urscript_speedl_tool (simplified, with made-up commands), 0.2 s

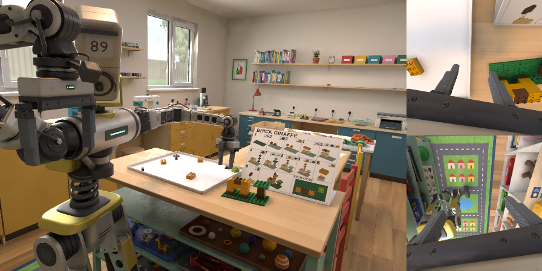R -238 131 459, 0 100 0, -33 0 -94, 110. L 122 407 1250, -4 100 -4, 68 0 -73, 56. Base. Camera 514, 1 21 98, 100 -4 0

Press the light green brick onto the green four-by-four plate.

right: speedl(in_tool([0.000, 0.000, 0.000, 0.00, 0.00, 0.00]), a=5)
right: rq_move(0)
left: speedl(in_tool([0.071, -0.207, 0.041, -0.11, -0.06, -1.31]), a=5)
left: rq_move(135)
set_base([0.000, 0.000, 0.00])
